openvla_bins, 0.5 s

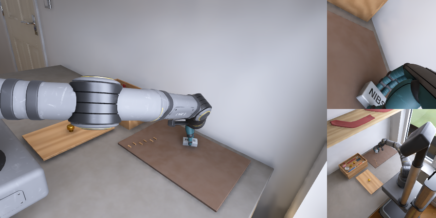R 100 114 766, 2 89 45, 11 -45 89, 27, tips 13 18 104, 18 58 105, 3 59 105. Base. Camera 472, 9 -88 -46

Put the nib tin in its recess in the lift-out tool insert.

113 94 126 128 131 130 39 128 128 128 128 127 128 128 127 128 128 128 128
